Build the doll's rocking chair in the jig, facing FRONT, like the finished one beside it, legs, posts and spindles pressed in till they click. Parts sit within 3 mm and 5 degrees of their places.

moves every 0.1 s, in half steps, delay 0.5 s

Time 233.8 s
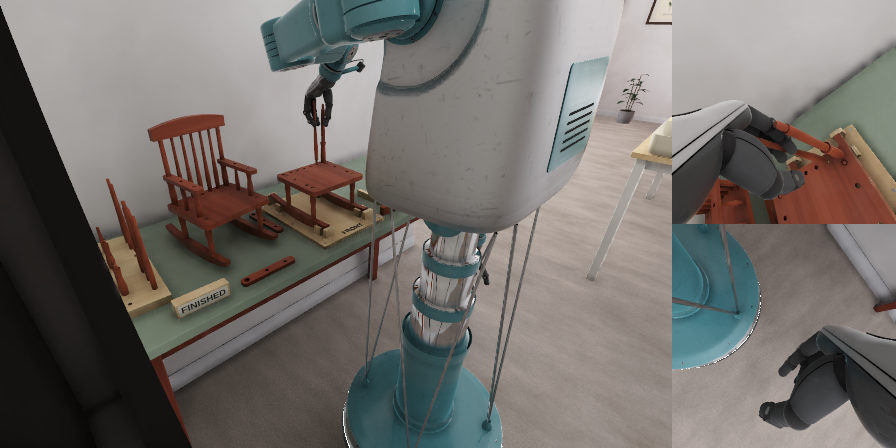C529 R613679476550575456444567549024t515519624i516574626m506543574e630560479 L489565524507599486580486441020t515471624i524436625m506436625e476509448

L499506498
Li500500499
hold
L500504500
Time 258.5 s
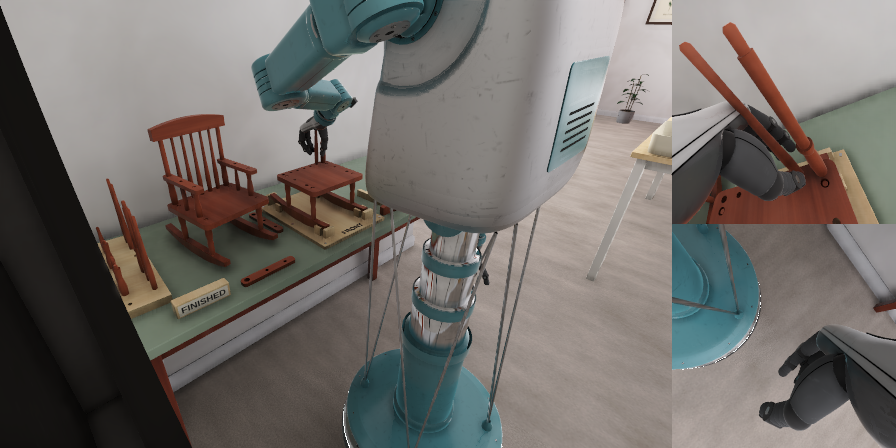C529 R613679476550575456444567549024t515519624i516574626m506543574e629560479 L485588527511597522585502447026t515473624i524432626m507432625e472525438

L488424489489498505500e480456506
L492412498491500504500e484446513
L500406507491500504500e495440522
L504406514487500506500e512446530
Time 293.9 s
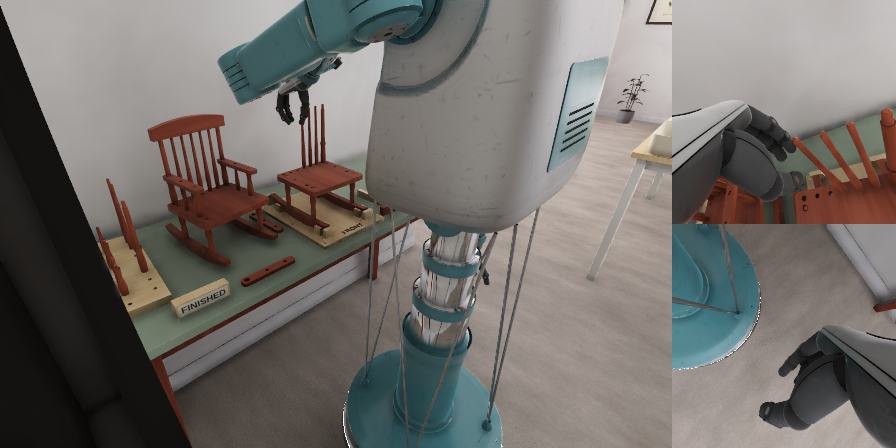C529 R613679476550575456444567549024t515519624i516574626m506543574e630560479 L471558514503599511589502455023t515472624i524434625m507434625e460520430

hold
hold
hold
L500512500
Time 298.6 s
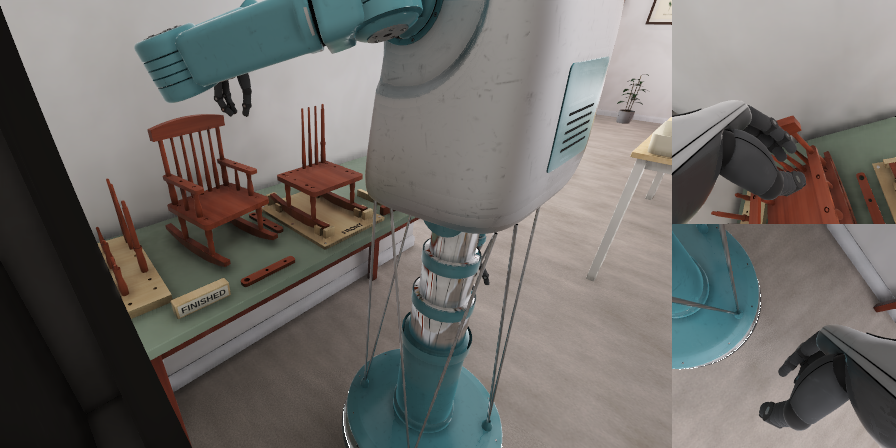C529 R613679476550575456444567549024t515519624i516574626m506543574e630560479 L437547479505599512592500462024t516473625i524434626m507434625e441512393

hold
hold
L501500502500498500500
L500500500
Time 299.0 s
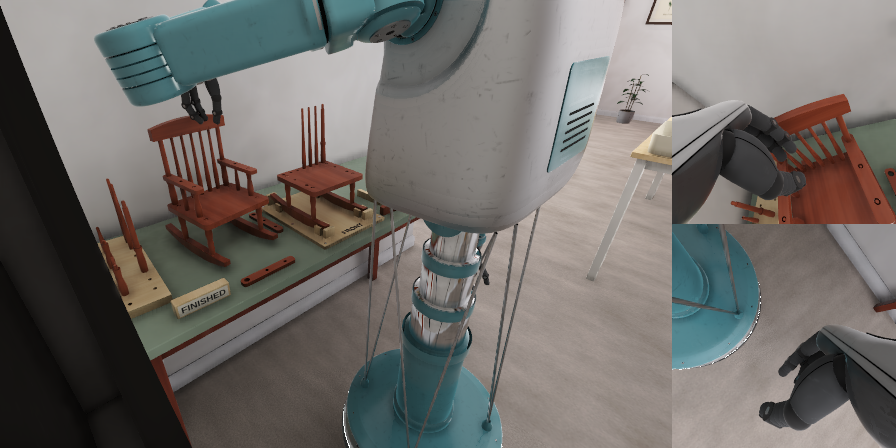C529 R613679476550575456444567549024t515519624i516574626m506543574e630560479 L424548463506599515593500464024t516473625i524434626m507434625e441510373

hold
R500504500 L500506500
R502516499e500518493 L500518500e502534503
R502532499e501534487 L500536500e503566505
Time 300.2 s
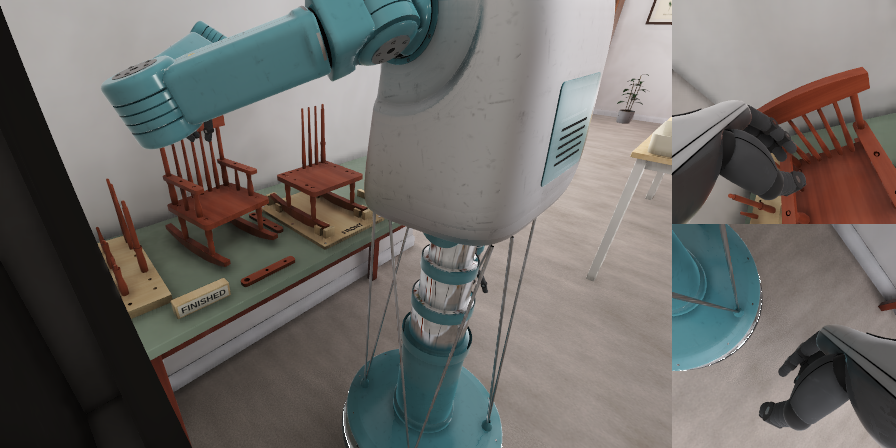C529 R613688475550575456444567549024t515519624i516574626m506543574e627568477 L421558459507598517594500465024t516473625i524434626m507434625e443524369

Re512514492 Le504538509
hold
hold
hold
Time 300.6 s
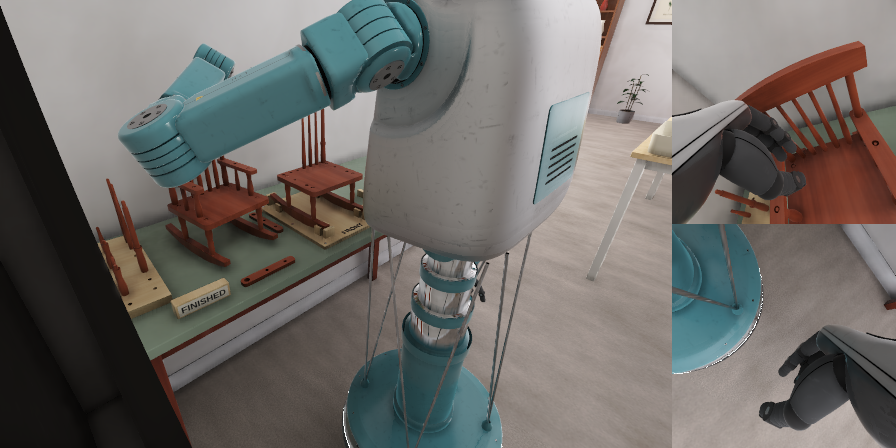C529 R613697475550575456444567549024t515519624i516574626m506543574e627577476 L421567459506598517594500465024t516473625i524434626m507434625e443537370

hold
L485494476
R500500500 L466486451502500499500
L443484434504498500500
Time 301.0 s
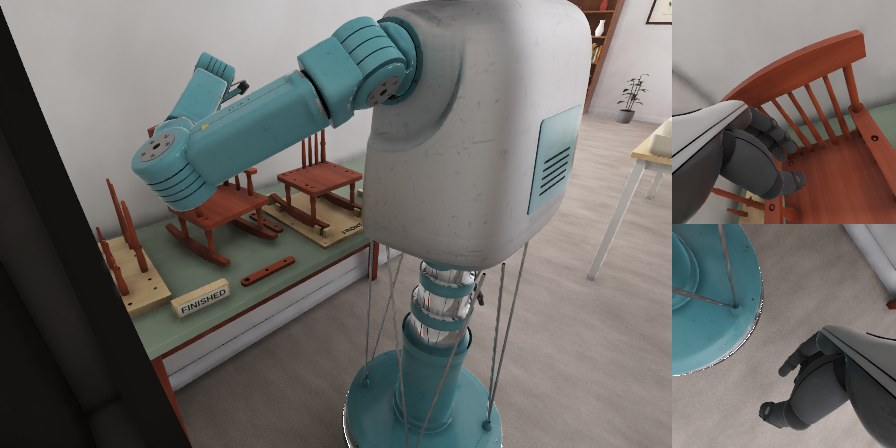C529 R613700476550575456444567549024t515519624i516574626m506543574e629581474 L421569459506598517594500465024t516473625i524434626m507434625e444545372

L429490434504498500500
L414504444504498500500
L406520458505496497500
L403536472
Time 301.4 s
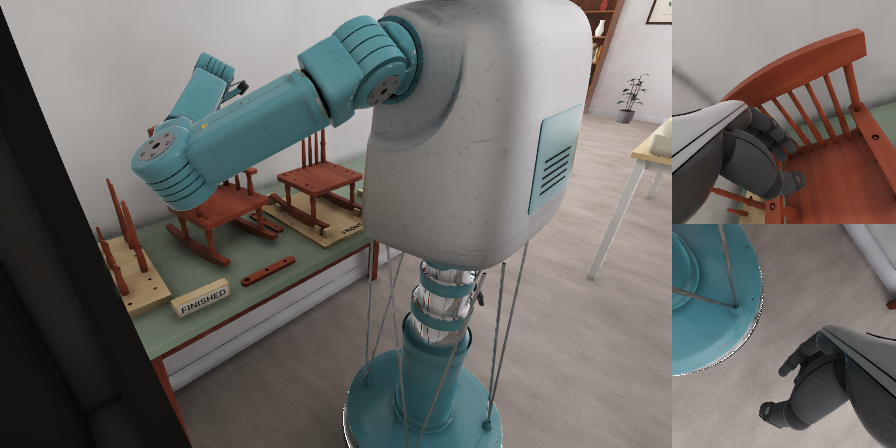C529 R613700476550575456444567549024t515519624i516574626m506543574e628581474 L420569457506598517594500465024t516473625i524434626m507434625e444544370

L407548482503498501500
L414560484503498501500
L417566482503498501500
L420572480504498500500
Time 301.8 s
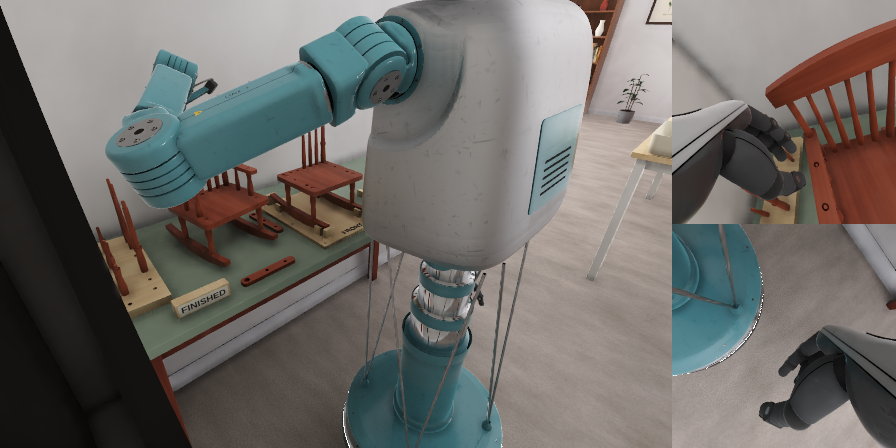C529 R613700476550575456444566549024t515519624i516574626m506543574e628581474 L405567444507598520594500466024t516473625i524434626m507434625e445537357

L427578483506496501500
L436584496506496501500
L447584513504496500500
L462574527
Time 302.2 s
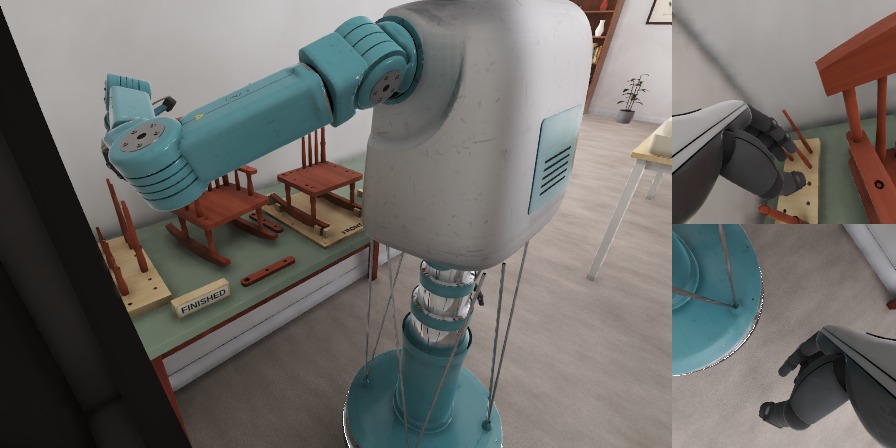C529 R613700476550575456444567549024t515519624i516574626m506543574e628581475 L386576440508597522595499468024t516473625i524434626m507434625e445540360

L479556530501498502500
L490532521
L497512509
hold
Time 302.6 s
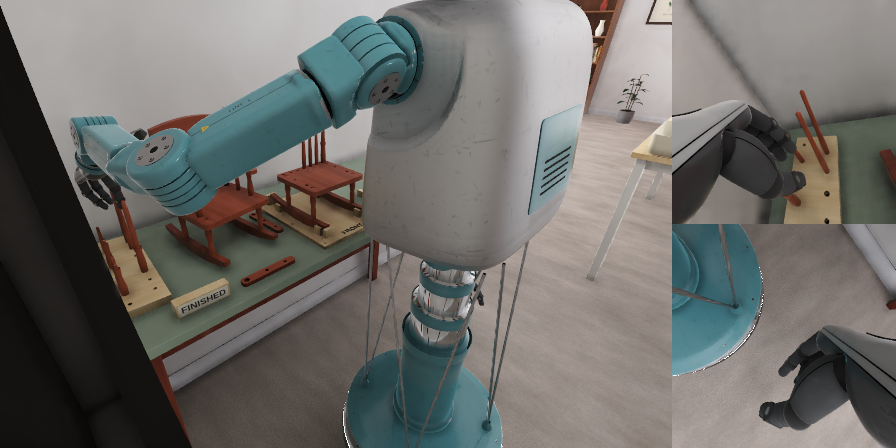C529 R613700476550575456444567549024t515519624i516574626m506543574e628581475 L370592436509596526595500470024t516473625i524434626m507434625e445546369

L501500502500500500500
hold
hold
L503514512
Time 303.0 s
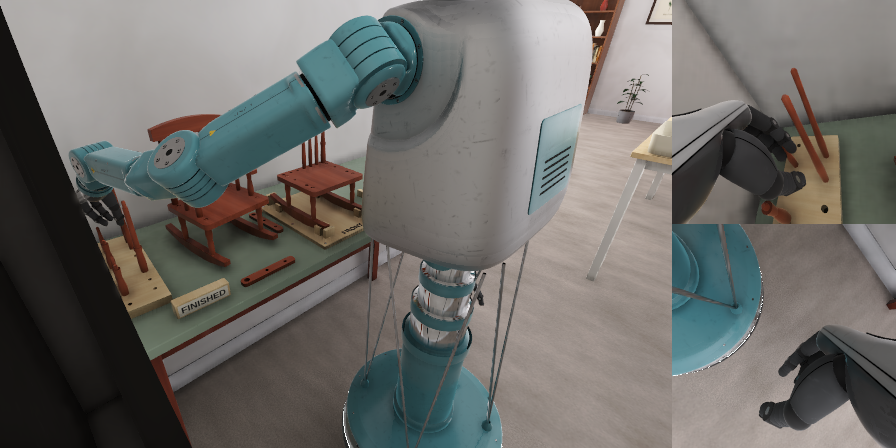C529 R613700476550575456444567549024t515519624i516574626m506543574e628581475 L364604441509596528596500471024t516473625i524434626m507434625e444549382

L506528524
L509534532
L507528529
L505518518
hold
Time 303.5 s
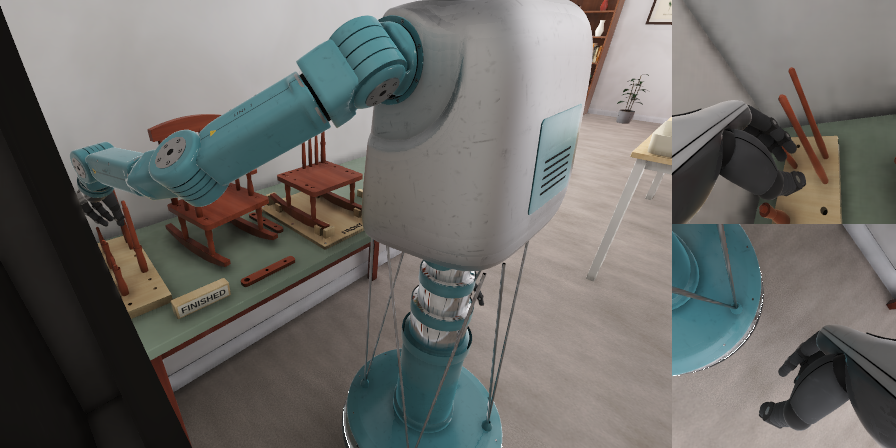C529 R613700476550575456444567549024t515519624i516574626m506543574e628581475 L364604442508596528596500471024t516473625i524434626m507434625e444549382

hold
Lt500497500i500504500m500502500
Lt500495500i500506500m500505500
Lt499495500i500507500
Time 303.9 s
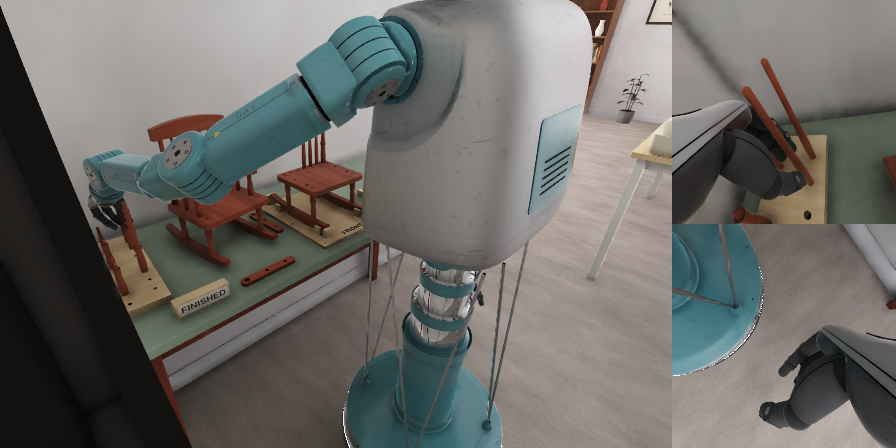C529 R613700476550575456444567549024t515519624i516574626m506543574e628581475 L366610447509596528596500471024t516473625i524434626m507434625e445551388

Lt499495500i500507500m500505500
Lt500495500i500507500m500505500
Lt500495500i500507499m500505500
Lt500495500i499506499m500505500
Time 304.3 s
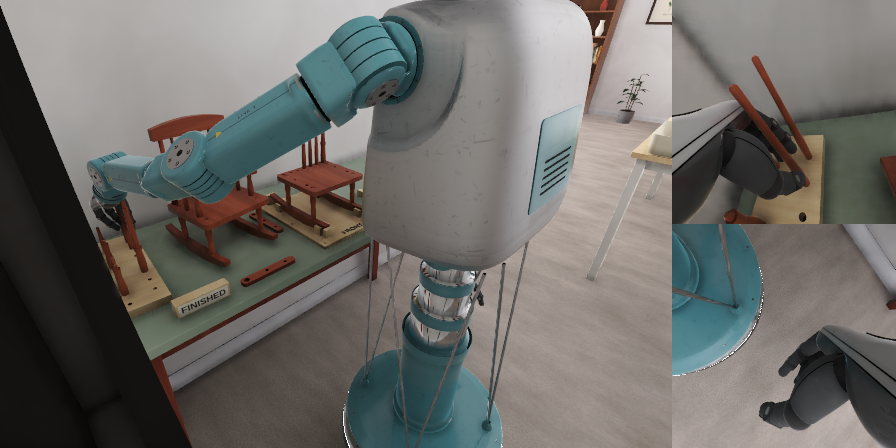C529 R613700476550575456444567549024t515519624i516574626m506543574e628581474 L366611448508596528596500471021t516471625i524436626m507435625e445551389

Lt500495500m500505500
Lt500497499i499501500m500501500
Lt501493497i499503499m499502498
Lt501489496i499505498m499504497
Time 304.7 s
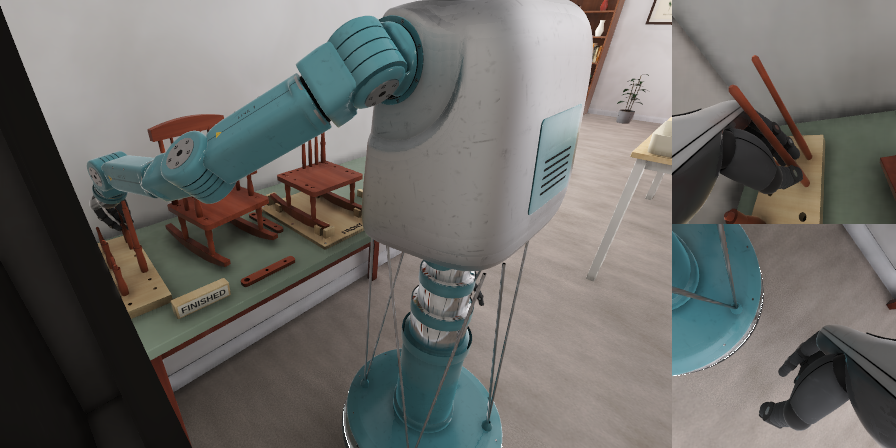C529 R613700476550575456444567549024t515519624i516574626m506543574e628581474 L366611448508596528596500471007t515465625i524444626m507441625e445551389

hold
Li499505498m500506498
hold
hold
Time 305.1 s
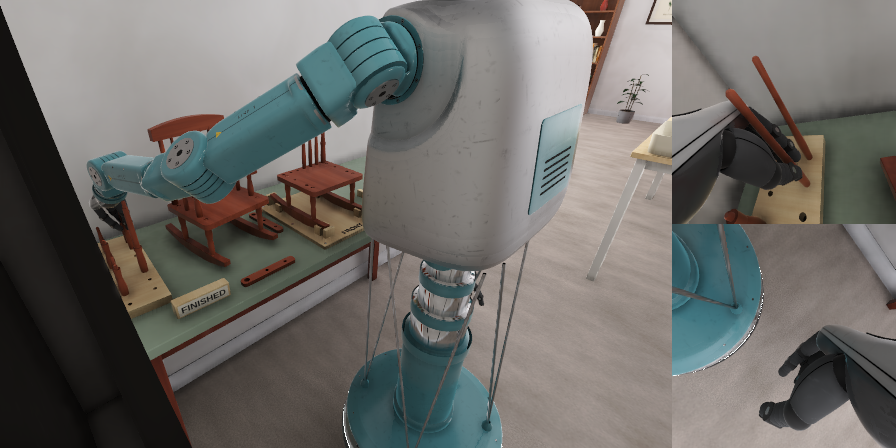C529 R613700476550575456444567549024t515519624i516574626m506543574e628581475 L366611448508596528596500471004t515464625i524447626m507443626e445551389

L500474500i499503499
L500444500
L500418500503500501500
L502404499503502501500e486470464
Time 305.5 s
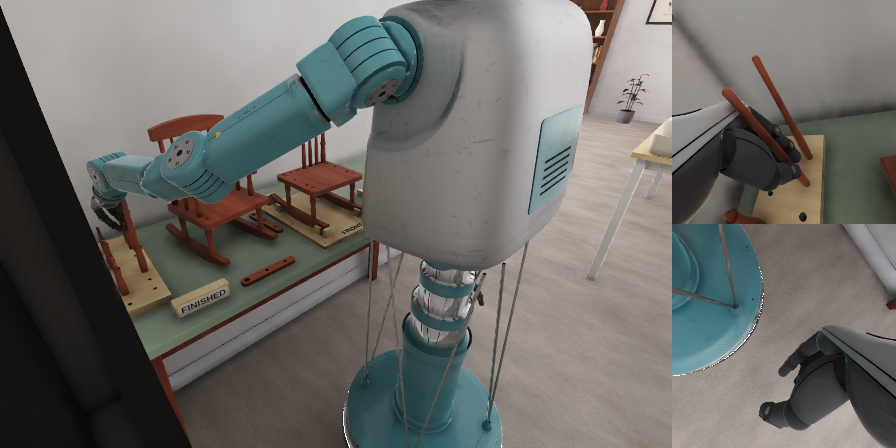C529 R613700476550575456444567549024t515519624i516574626m506543574e628581475 L366611448508596528596500471001t515462624i524449625m506443625e445551389

L503396501e484464468
L503392501500502500500
L506390501500504500500
L509386499501504502500
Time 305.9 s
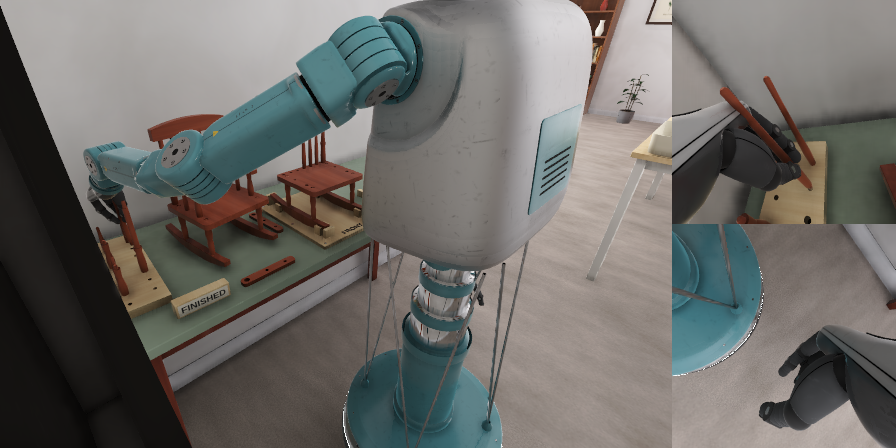C529 R613700476550575456444567549024t515519624i516574626m506543574e628581475 L366603448508596528596500471001t515462624i524449625m506443626e445550386

L512386500
L513384499501502502500
L517386501500504500500
L522388500500504500500
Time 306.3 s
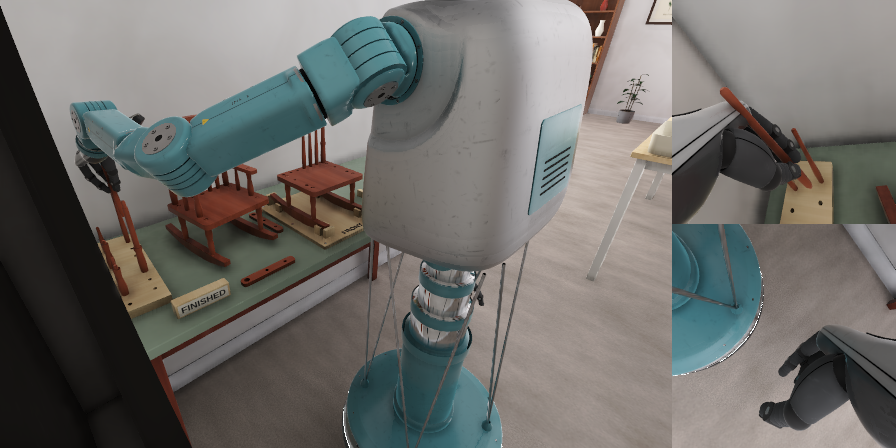C529 R613700475550575456444567549024t515519624i516574626m506543574e628581474 L367581448508596529595501470001t515462624i524449625m506443626e442544380

L532390501501504502500
L540392500501504502500
L555402500501504502500e493462490
L570418502501504502500e497472485
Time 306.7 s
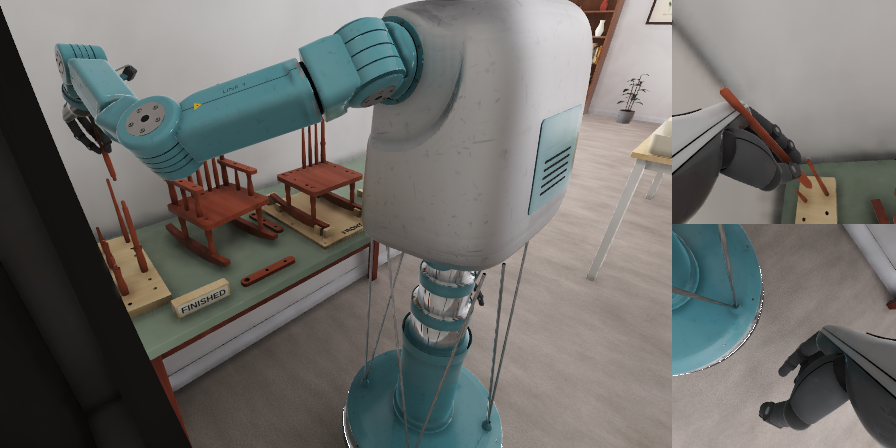C529 R613700476550575456444567549024t515519624i516574626m506543574e629581474 L369557448507595529595503468001t515462624i524449625m506443626e439536377

L590448503500504500500
L605474511500506500500
L607490526501508502500
L604492542502510503500
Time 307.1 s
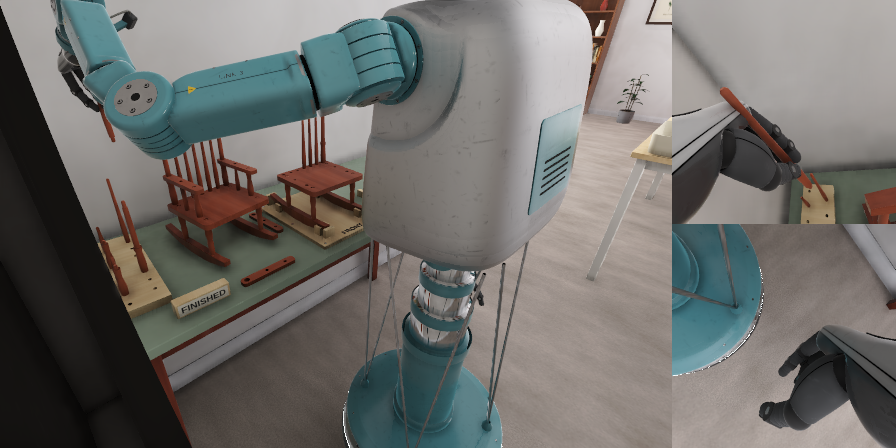C529 R613700476550575456444567549024t515519624i516574626m506543574e629581474 L377534448506595529594504466001t515462624i524449625m506443626e437528378

L592490564502512503500t500491497m499507497
L579486582503514505500
L565486596504516507500
L555488603504518507500
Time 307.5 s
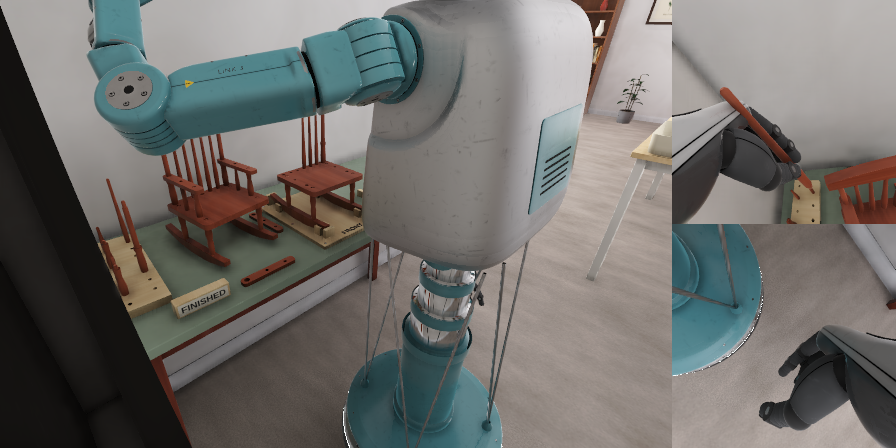C529 R613700476550575456444567549024t515519624i516574626m506543574e628581475 L396524449506595529593506463001t515462624i524449625m506443626e437525373

L553494604504516507500
L557504599504514507500
L566516591504512507500e510506567
L573526584503510505500
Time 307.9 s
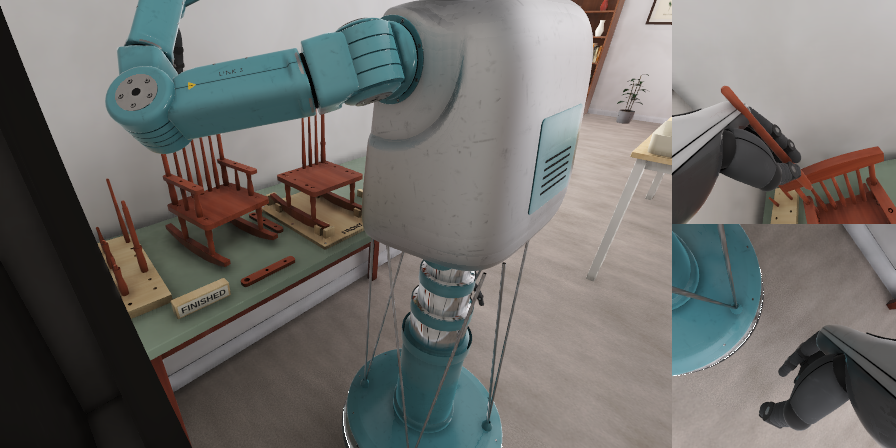C529 R613700476550575456444567549024t515519624i516574626m506543574e628581475 L414521463504595531589511455001t515462624i524449625m506444625e436527380

L578538573502506503500
L583548563503504501500
L585558554
L583564547501502502500
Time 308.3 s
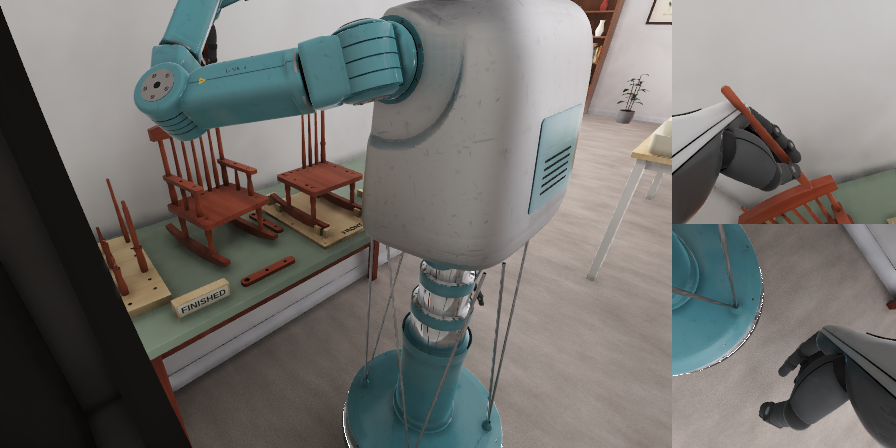C529 R613700476550575456444567549024t515519624i516574626m506543574e628581475 L426521485503594533582516446001t515462624i524449625m506444625e437527398

L578572543
L571582540e528540529
L562590534
L555596529
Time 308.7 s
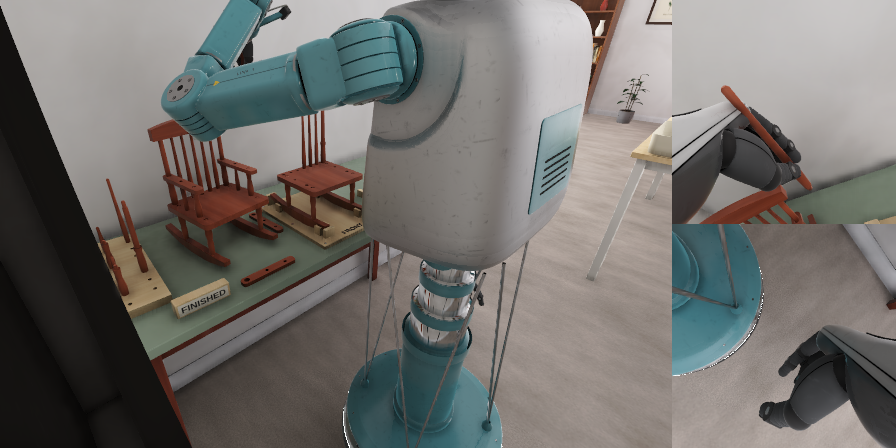C529 R613700476550575456444567549024t515519624i516574626m506543574e628581475 L443530499503594535580519443001t515462624i524449625m506444625e440531411

L547602524
L540604522
L530592516e523540495
L519574511
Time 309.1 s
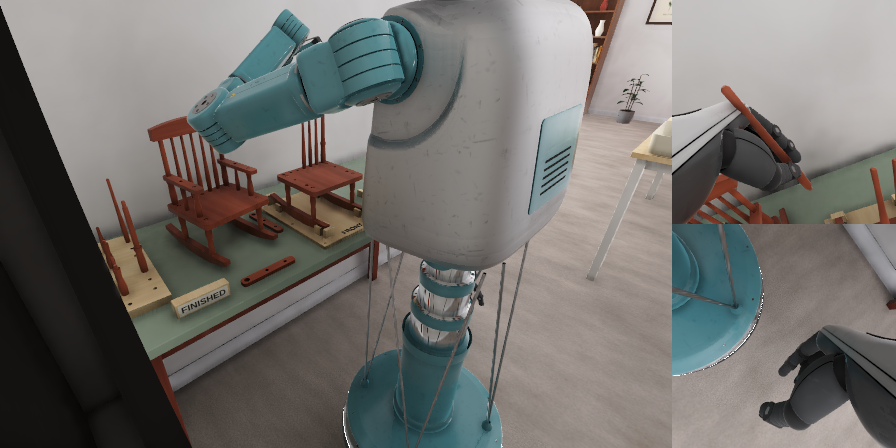C529 R613700476550575456444567549024t515519624i516574626m506543574e628581475 L459546508502594535579520442001t515462624i524449625m506444625e447539419

L510542505t499492497m500507496
hold
hold
hold
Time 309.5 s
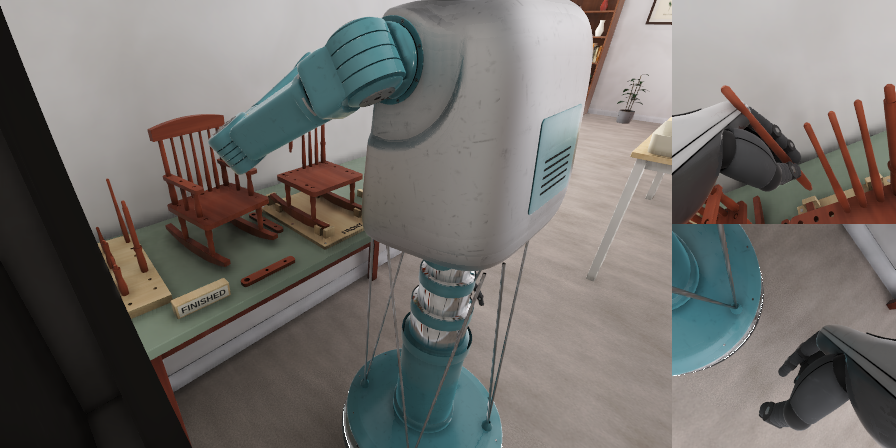C529 R613700476550575456444567549024t515519624i516574626m506543574e628581474 L469567513502594534579519442001t515462624i524449625m506444625e454550421

hold
L510514489503502505500
L519526481505502508500t499493498i500501500m500506497
L516524485504500507500t499494499m500505498
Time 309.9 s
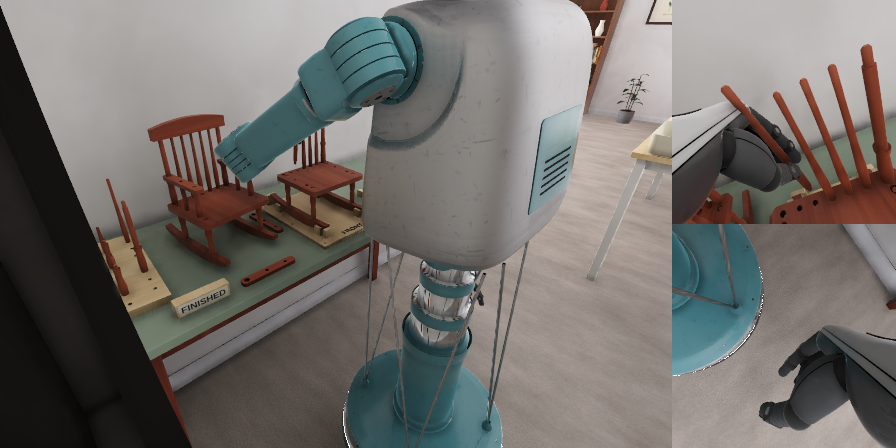C529 R613700476550575456444567549024t515519624i516574626m506543574e628581475 L471574514502594535579520442001t515462624i524449625m506444625e456555420

L506512494
L501506497t499494498
L502504496
L502504496
L502504499497500499500
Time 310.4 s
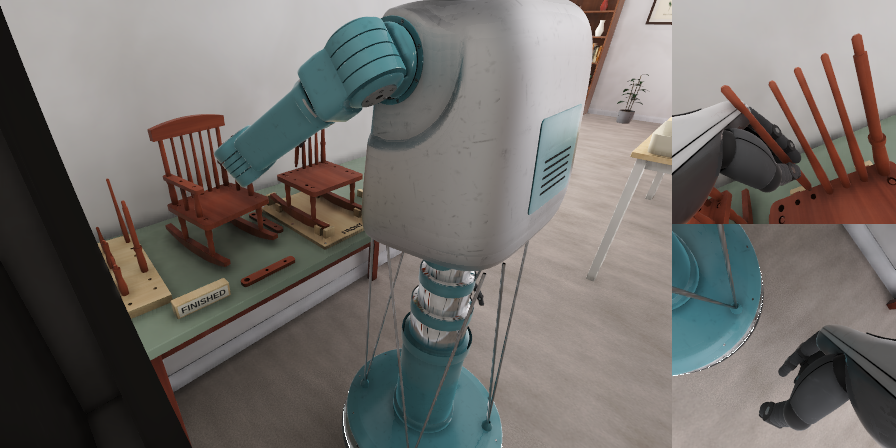C529 R613700476550575456444567549024t515519624i516574626m506543574e628581475 L473577512500593537578523442001t515462624i524449625m506444625e457557418

L498502504494500494500
L490502511488500489500
L485502514484500486500t500492498m500506497
L485502514483500485500t500491497i499501499
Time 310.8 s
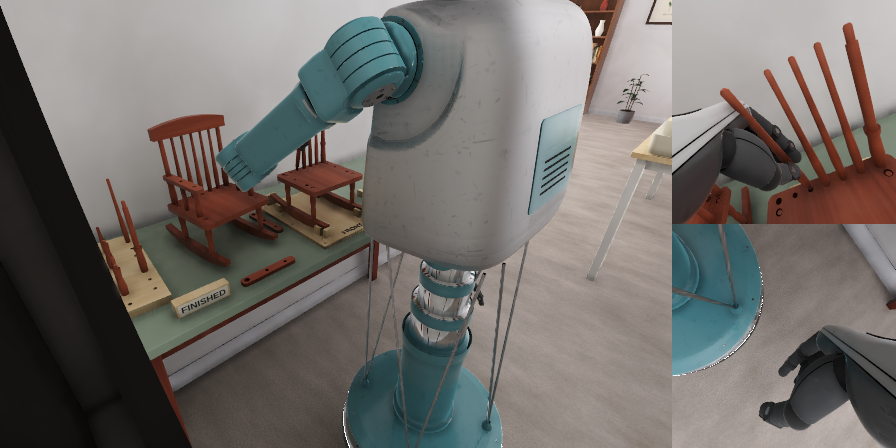C529 R613700476550575456444567549024t515519624i516574626m506543574e628581475 L474579511498593537578525442001t514463624i524449625m506444625e457558417

L489506512487500487500t500490497
L492508510492500491500
Lt500491497
L498510501496500498500i500502499
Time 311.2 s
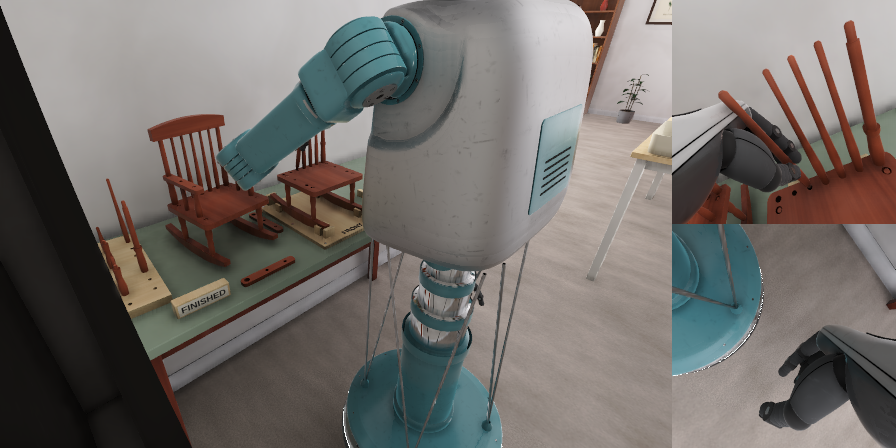C529 R613700475550575456444567549024t515519624i516574626m506543574e628581475 L473579512502594534579519441001t514463624i524450625m506444625e457557418

L500510500
hold
hold
L500506500
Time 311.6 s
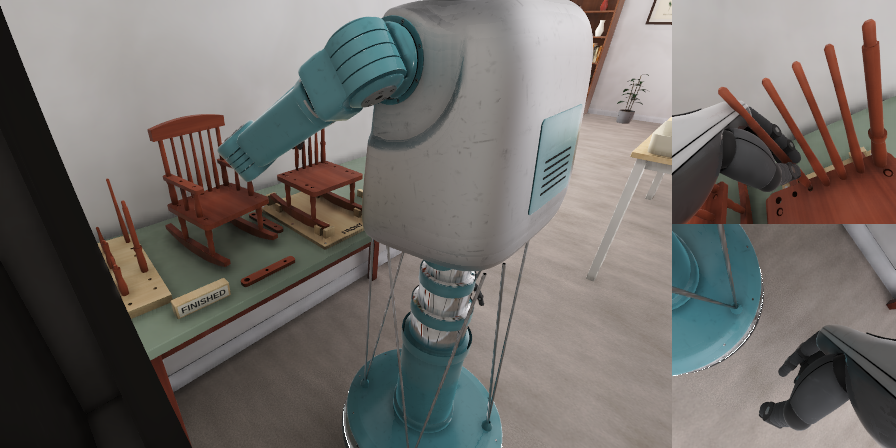C529 R613700475550575456444567549024t515519624i516574626m506543574e628581475 L471578514510596525580507440001t515462624i523449625m506443625e457554422

L500502500
L500498500
L500494500t499492498m500508497e496492500
L500492500e494492502
L500492500e496494500
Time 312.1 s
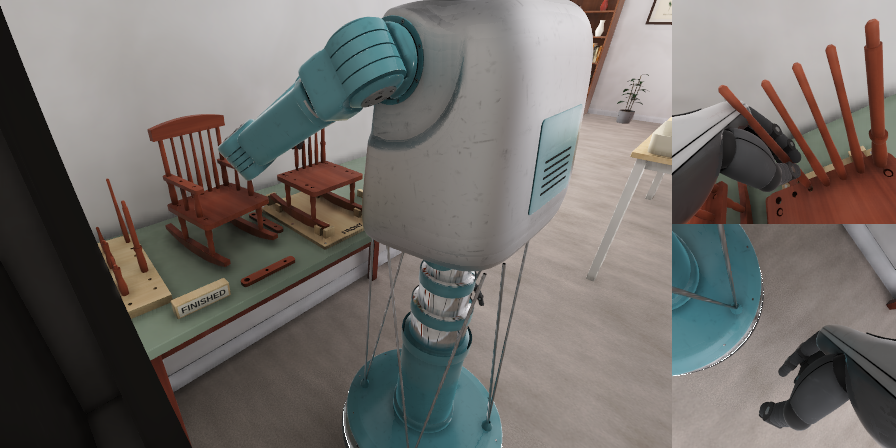C529 R613700475550575456444567549024t515519624i516574626m506543574e628581475 L471579514511597524580506440001t515462624i524449625m506443625e457554423

Lt499495498i499501500m499506497
hold
hold
hold
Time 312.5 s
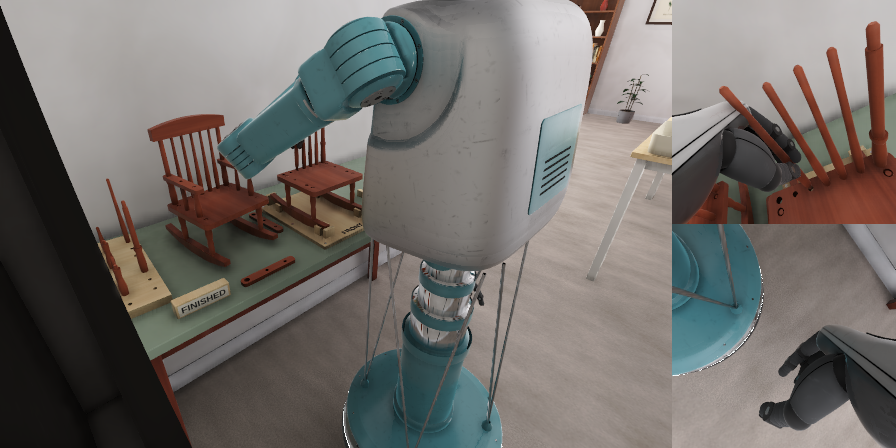C529 R613700476550575456444567549024t515519624i516574626m506543574e628581475 L471578514511597523580506440001t515462624i524449625m506443625e457554423

L497492488
L494484476
L496488479
hold
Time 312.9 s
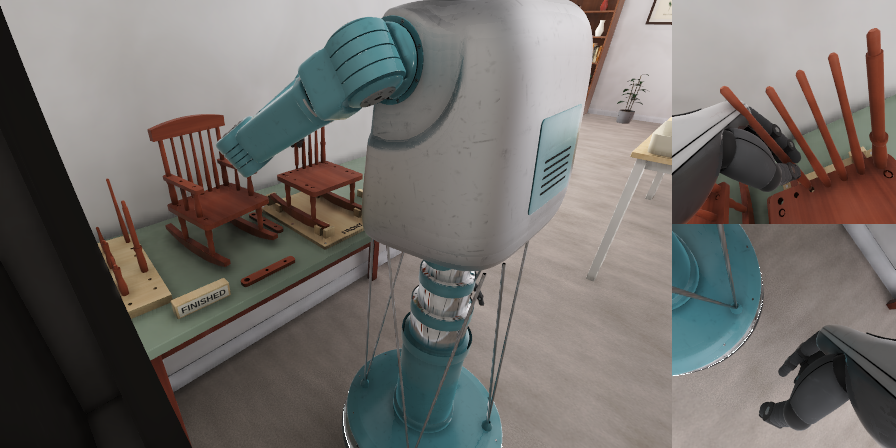C529 R613700476550575456444567549024t515519624i516574626m506543574e628581475 L471577514511597523580506440001t514462624i524449625m506443625e457553423

hold
hold
hold
hold
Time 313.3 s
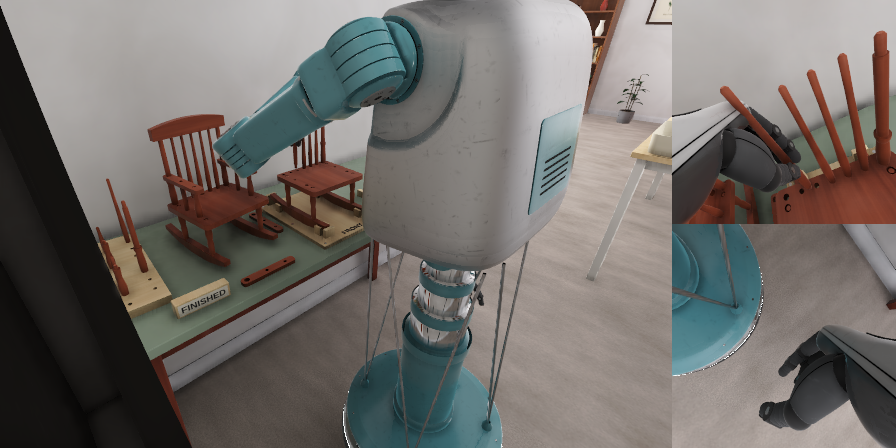C529 R613700476550575456444567549024t515519624i516574626m506543574e628581475 L470575511511597524580506440001t514463624i524449625m506444625e455553421

L498502501
L498504501
L500506500
L500506500
L500504500
L500504500
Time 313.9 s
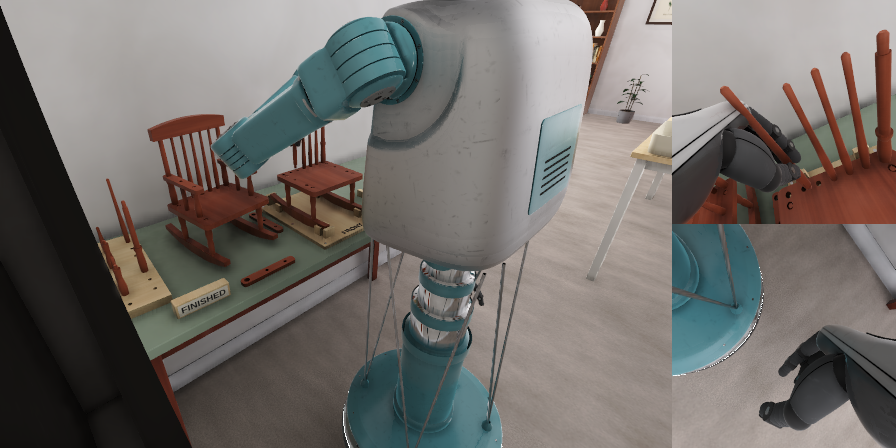C529 R613700476550575456444567549024t515519624i516574626m506543574e628581475 L470575510511597523580506440001t514463624i524449625m506444625e455553421

L500504500
L500506500
L500506500
L500504500
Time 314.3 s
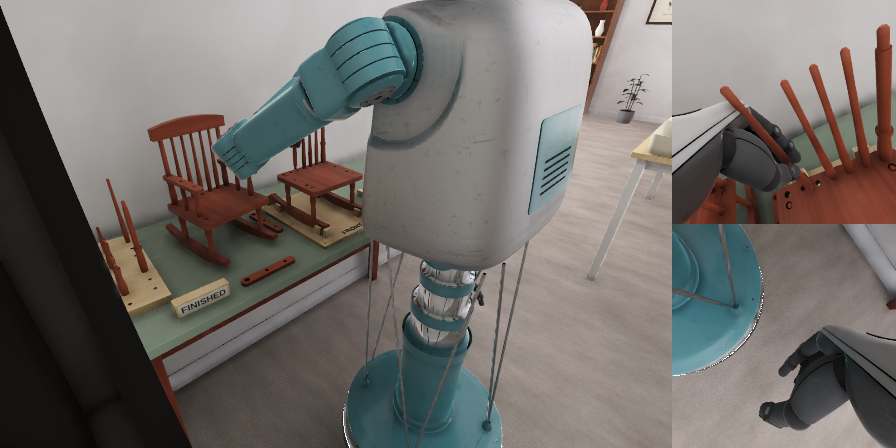C529 R613700476550575456444567549024t515519624i516574626m506543574e628581475 L470576511511597523580506440001t514463624i524449625m506444625e455553420

L500504500
L500506500
L500506500
L500504500
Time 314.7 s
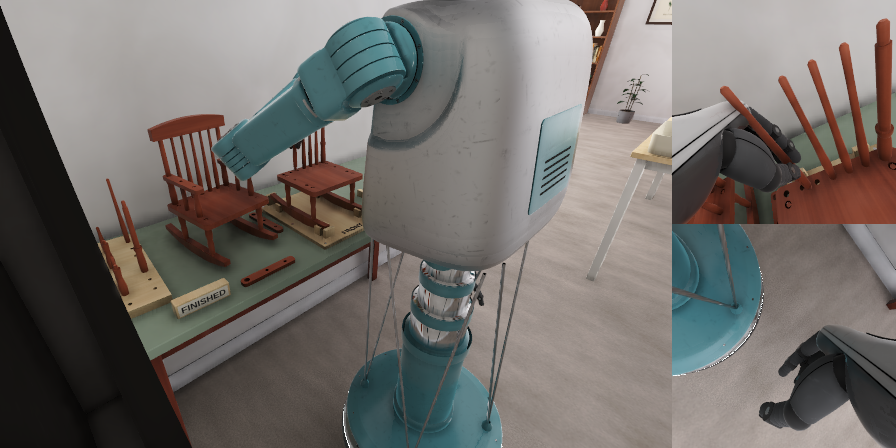C529 R613700476550575456444567549024t515519624i516574626m506543574e628581475 L470577511511597523580506440001t514463624i524449625m506444625e455553420

L500504500
L500506500
L500500500
L500500500500500500500t500493498m500506497
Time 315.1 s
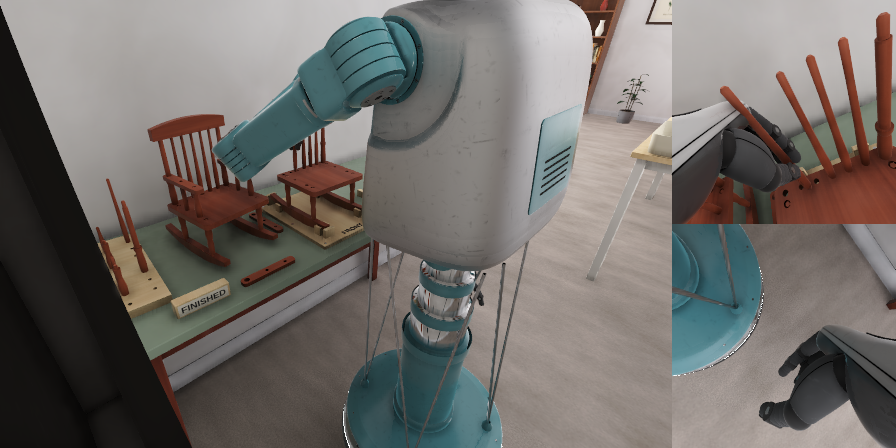C529 R613700476550575456444567549024t515519624i516574626m506543574e628581475 L470578511511597523580506440001t514463624i524449625m506444625e455554420

hold
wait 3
L501498502501500502500t500494498
L503490505506500506500t500494499
L505480508514498510500
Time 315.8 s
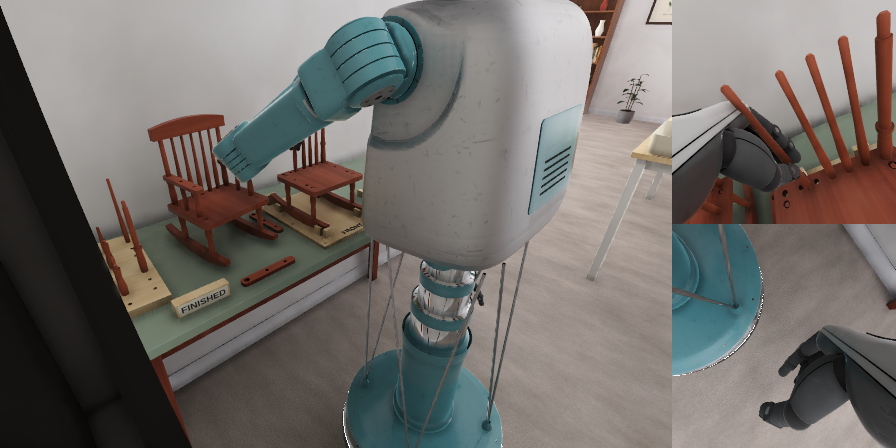C529 R613700476550575456444567549024t515519624i516574626m506543574e628581475 L470578511511597524580506440001t514462624i524449625m506444625e456554420

L506484513518498517500m500505498
L507492515519500519500
L505498511513500513500
L503498505
hold
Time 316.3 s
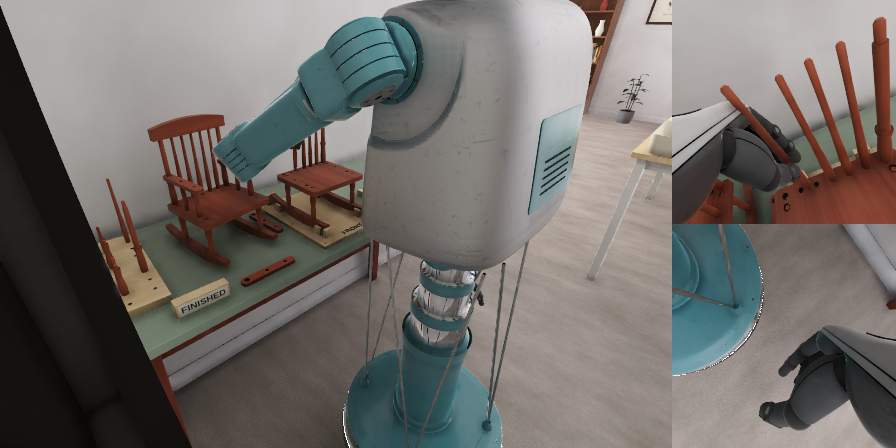C529 R613700476550575456444567549024t515519624i516574626m506543574e628581475 L470577511508596527580510441001t514463624i524449625m506444625e456554420

hold
hold
hold
hold
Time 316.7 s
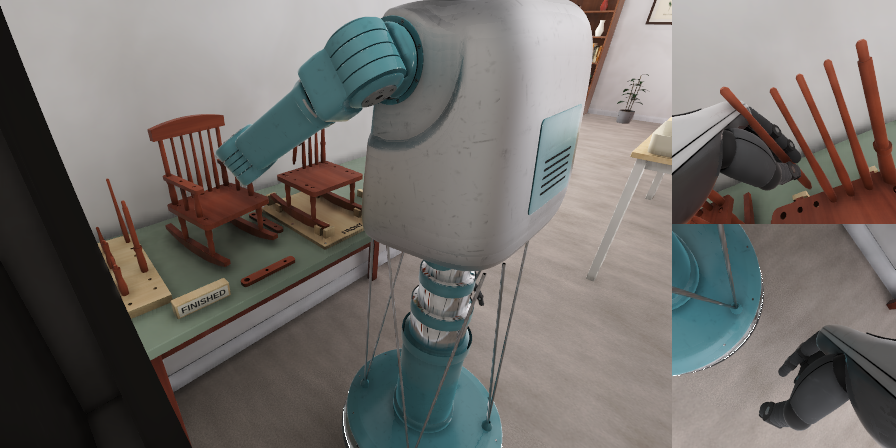C529 R613700476550575456444567549024t515519624i516574626m506543574e628581475 L471575514498593537578524443001t514462625i524449625m506443625e457556420

L499500498
hold
L499500498
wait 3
L511512491499500498500
L517522482496502498500
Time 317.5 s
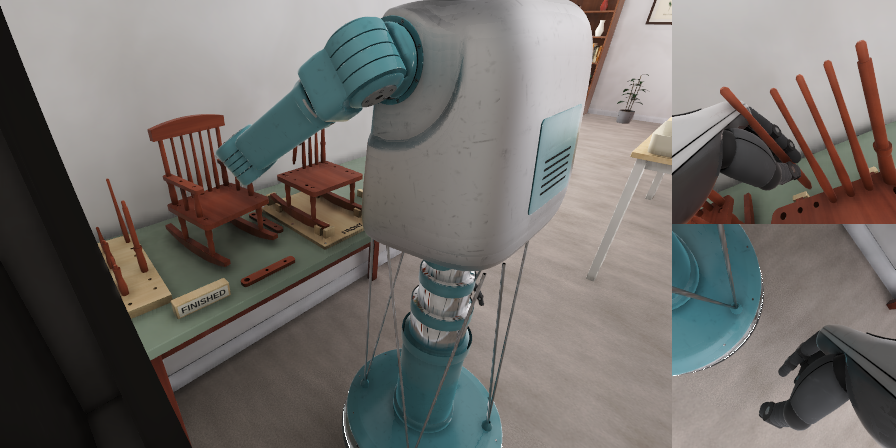C529 R613700476550575456444567549024t515519624i516574626m506543574e628581475 L471575514498593537578524443001t514462625i524449625m506443625e457556420

L512520485496502498500
L504510495
L503506498
L503504498
L503504498
L502504499499500498500
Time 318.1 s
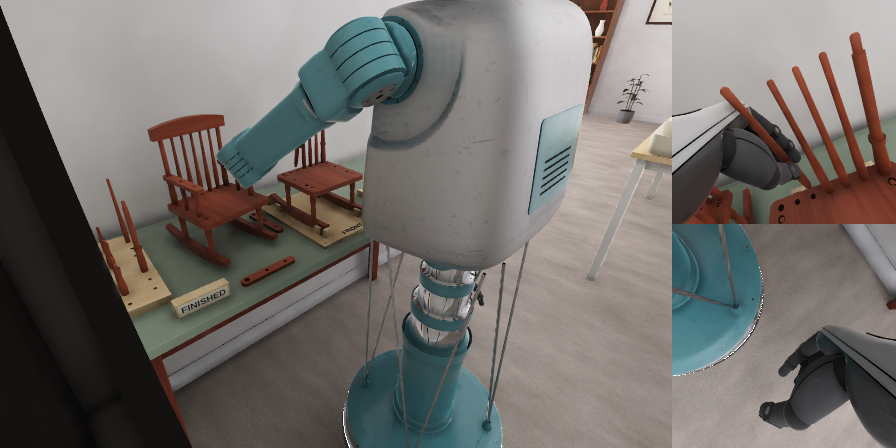C529 R613700476550575456444567549024t515519624i516574626m506543574e628581475 L473577512499593536578523442001t514462625i524449625m506443625e457557418

L498502504494500494500
L490502511488500489500t501493498m500507497
L488502515486500485500t501492497
L485504514485500484500t501491497e496480519
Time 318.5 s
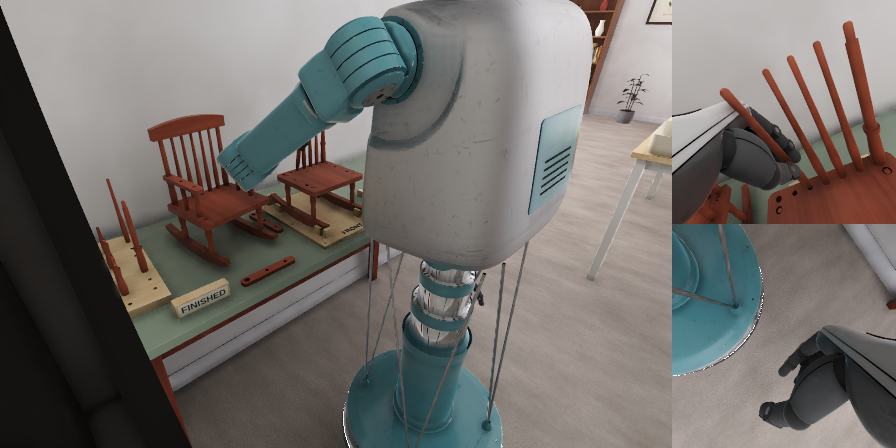C529 R613700476550575456444567549024t515519624i516574626m506543574e628581475 L474579511500594535578522442001t514462625i524449625m506443625e458558418

L488506510487500487500
L491508508489500490500
L496510505
hold
